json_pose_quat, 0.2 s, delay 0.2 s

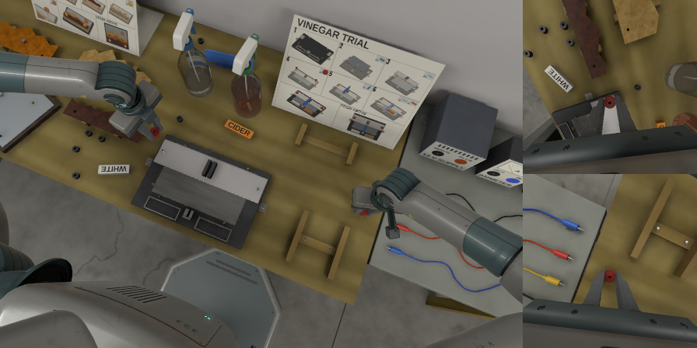R 501 -323 19, 0 0 -100, -26 96 0, 25. L 469 295 94, 1 1 -100, 98 -18 1, 25. Base. Camera 236 -123 974, 25 11 -96, 38 -92 0
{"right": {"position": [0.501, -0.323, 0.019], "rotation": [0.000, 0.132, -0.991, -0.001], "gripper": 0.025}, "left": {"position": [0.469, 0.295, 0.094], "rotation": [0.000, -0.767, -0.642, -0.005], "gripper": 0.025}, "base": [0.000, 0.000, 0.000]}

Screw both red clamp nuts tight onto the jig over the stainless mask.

{"right": {"position": [0.501, -0.324, 0.018], "gripper": 0.000}, "left": {"position": [0.441, 0.272, 0.064], "rotation": [0.002, -0.743, -0.669, 0.000], "gripper": 0.000}}
